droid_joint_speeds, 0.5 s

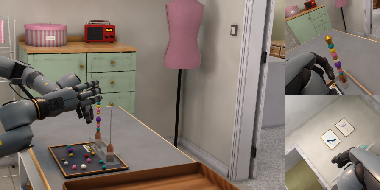R joints -31 18 28 134 -81 27 -163, 434 -309 352, 69 72 -2, 70 -66 27, 96, tips 17 -13 122, 29 106 124, 6 107 125, -18 107 121. L joints 64 25 -72 98 36 -116 155, 579 15 140, 31 -9 -95, -30 -95 -1, 8, tips 17 -29 108, 25 -63 109, 6 -44 75, -13 -41 67. Torso joints 708. Base. Camera 78 -1494 640, 42 88 -23, 90 -43 4

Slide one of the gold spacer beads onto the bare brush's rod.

[0.00, 0.00, 0.00, 0.00, 0.00, 0.00, 0.01, 0.00, 0.000, 0.000, 0.000, 0.000, 0.000, 0.000, 0.000, 0.000, 0.000, 0.000, 0.000, 0.000, -0.17, 0.05, -0.17, -0.23, 0.07, 0.10, 0.44, 0.91, 0.000, 0.000, 0.000, 0.000, 0.000, 0.000, 0.000, 0.000, 0.000, 0.000, 0.000, 0.000, -0.001, 0.000, 0.000, 0.000]
